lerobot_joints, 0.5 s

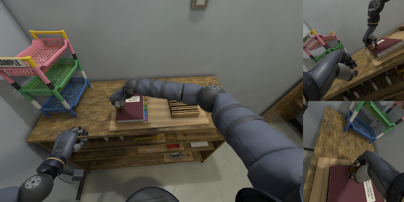R joints 72 8 -89 71 68 -46 8, 580 111 62, 0 0 -100, 53 85 1, 9, tips 16 30 125, 15 64 126, 7 45 69, -10 42 62, -22 41 56. L joints -7 78 -45 140 -41 -52 107, 406 248 102, 55 -14 -82, -83 4 -56, 8, tips 15 -35 124, 21 -58 126, 4 -58 125, -12 -59 122, -28 -61 109. Torso joints 702. Base. Head -8 48. Camera 128 -10 611, 66 -9 -75, -13 -99 0
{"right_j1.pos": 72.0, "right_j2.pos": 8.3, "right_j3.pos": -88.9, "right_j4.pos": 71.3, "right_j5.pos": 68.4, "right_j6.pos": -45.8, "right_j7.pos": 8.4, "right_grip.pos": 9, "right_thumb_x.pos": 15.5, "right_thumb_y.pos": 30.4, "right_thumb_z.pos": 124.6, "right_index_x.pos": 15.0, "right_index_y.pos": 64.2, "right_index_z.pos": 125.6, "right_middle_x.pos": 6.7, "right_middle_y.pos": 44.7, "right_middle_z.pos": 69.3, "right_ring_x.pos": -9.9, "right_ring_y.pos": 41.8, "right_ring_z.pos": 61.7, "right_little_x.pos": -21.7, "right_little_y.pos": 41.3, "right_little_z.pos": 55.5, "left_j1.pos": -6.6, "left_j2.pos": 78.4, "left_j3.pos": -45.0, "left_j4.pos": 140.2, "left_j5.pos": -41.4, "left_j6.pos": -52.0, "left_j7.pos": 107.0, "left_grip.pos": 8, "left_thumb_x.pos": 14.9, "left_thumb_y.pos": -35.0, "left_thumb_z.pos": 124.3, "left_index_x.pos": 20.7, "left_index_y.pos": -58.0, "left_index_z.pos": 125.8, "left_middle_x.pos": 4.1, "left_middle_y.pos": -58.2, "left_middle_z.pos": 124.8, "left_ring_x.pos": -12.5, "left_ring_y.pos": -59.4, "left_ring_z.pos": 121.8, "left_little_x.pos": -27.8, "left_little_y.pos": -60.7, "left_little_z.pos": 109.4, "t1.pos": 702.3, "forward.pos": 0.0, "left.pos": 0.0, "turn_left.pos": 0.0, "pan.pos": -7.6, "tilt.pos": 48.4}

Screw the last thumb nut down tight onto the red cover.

{"right_j1.pos": 72.0, "right_j2.pos": 8.4, "right_j3.pos": -88.9, "right_j4.pos": 71.4, "right_j5.pos": 68.3, "right_j6.pos": -45.9, "right_j7.pos": 8.6, "right_grip.pos": 13, "right_thumb_x.pos": 3.3, "right_thumb_y.pos": 29.3, "right_thumb_z.pos": 124.5, "right_index_x.pos": 25.5, "right_index_y.pos": 66.1, "right_index_z.pos": 125.7, "right_middle_x.pos": 6.6, "right_middle_y.pos": 44.7, "right_middle_z.pos": 68.5, "right_ring_x.pos": -9.9, "right_ring_y.pos": 41.7, "right_ring_z.pos": 61.4, "right_little_x.pos": -21.3, "right_little_y.pos": 41.3, "right_little_z.pos": 55.1, "left_j1.pos": -6.6, "left_j2.pos": 78.4, "left_j3.pos": -45.0, "left_j4.pos": 140.2, "left_j5.pos": -41.4, "left_j6.pos": -52.0, "left_j7.pos": 107.0, "left_grip.pos": 8, "left_thumb_x.pos": 14.8, "left_thumb_y.pos": -35.4, "left_thumb_z.pos": 124.2, "left_index_x.pos": 21.0, "left_index_y.pos": -57.1, "left_index_z.pos": 125.0, "left_middle_x.pos": 4.1, "left_middle_y.pos": -58.1, "left_middle_z.pos": 125.2, "left_ring_x.pos": -12.5, "left_ring_y.pos": -60.0, "left_ring_z.pos": 121.7, "left_little_x.pos": -27.7, "left_little_y.pos": -60.7, "left_little_z.pos": 109.4, "t1.pos": 702.3, "forward.pos": -0.1, "left.pos": 0.0, "turn_left.pos": 0.0, "pan.pos": -7.6, "tilt.pos": 48.3}
